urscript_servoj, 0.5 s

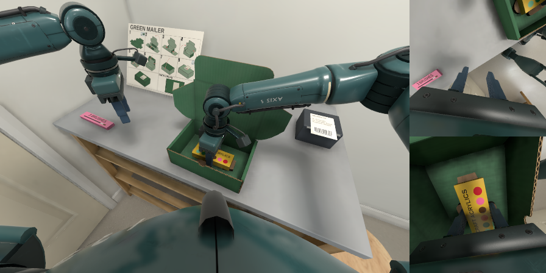R joints 98 16 -107 101 -85 73 17, 403 -9 29, 0 1 -100, -92 40 0, 49. L joints 110 54 -99 105 103 -94 -17, 442 251 162, 0 0 -100, -93 -37 0, 42. Torso joints 308. Base. Head 3 47. Camera 109 4 435, 68 4 -73, 5 -100 0
servoj([1.7133, 0.2749, -1.8744, 1.7701, -1.4861, 1.2783, 0.2993]) # right
rq_move(140) # right
servoj([1.9115, 0.9454, -1.7259, 1.8377, 1.7905, -1.6403, -0.3053]) # left
rq_move(157) # left
set_torso([0.308])
set_base([0.000, 0.000, 0.0000])
set_head([0.0525, 0.8213])

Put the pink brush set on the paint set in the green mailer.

servoj([1.7354, 0.2802, -1.8553, 1.7762, -1.4619, 1.2998, 0.2961]) # right
rq_move(110) # right
servoj([1.9010, 0.9585, -1.7273, 1.8150, 1.7778, -1.6400, -0.3714]) # left
set_base([0.000, 0.000, 0.0003])
